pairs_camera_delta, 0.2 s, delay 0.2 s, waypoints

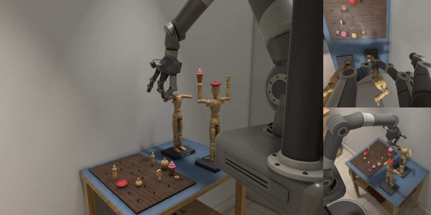R 16 -61 1017, -14 93 33, -56 -35 75, 1, tips 0 -14 176, 30 96 176, 0 11 178, -30 97 176. Camera 454, -3 -98 -19

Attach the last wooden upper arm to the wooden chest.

position x=+0 y=-5 z=-1 rotation rx=+0.0 ry=-0.1 rz=+0.0 grip=-1 thumb thumb_x=+0 thumb_y=+9 thumb_z=-4 index index_x=+0 index_y=+0 index_z=+0 middle middle_x=+0 middle_y=-15 middle_z=-7 ring ring_x=+0 ring_y=+0 ring_z=+0
